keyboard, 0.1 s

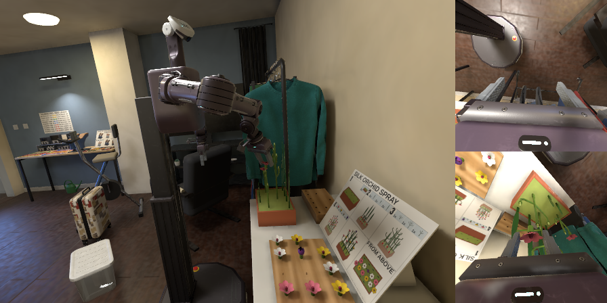R 144 303 959, 32 91 26, -64 1 77, 47. L -203 404 1445, 0 100 0, 4 0 100, 110. Base. Camera 614, -2 24 97, 99 10 0

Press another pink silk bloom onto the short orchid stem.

R> a1 f3 w22 i1 q3 l1 x10
